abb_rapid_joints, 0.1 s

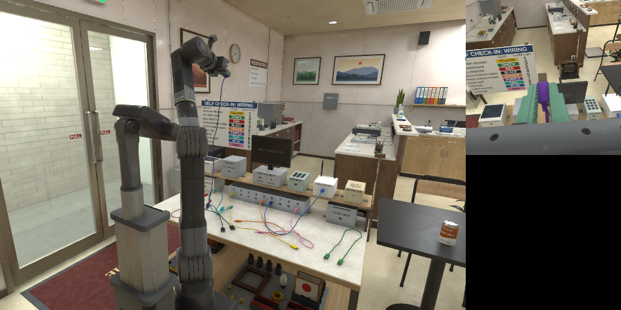R joints -47 8 23 -44 86 22, 442 118 731, 95 1 -31, 1 -100 0, 14. Torso joints 331. Base. Camera -555 -516 656, 83 50 -24, 51 -86 2
MoveAbsJ [-47.4,8.1,23.0,-44.3,85.9,22.3], vmax, fine, tool0;
g_MoveTo 13.7;
Set_torso [330.9];
Set_base [0.0,0.0,0.0];

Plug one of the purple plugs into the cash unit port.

MoveAbsJ [-37.4,6.2,22.5,-36.1,85.1,17.3], vmax, fine, tool0;
g_MoveTo 0.0;
Set_base [-0.1,0.0,0.0];
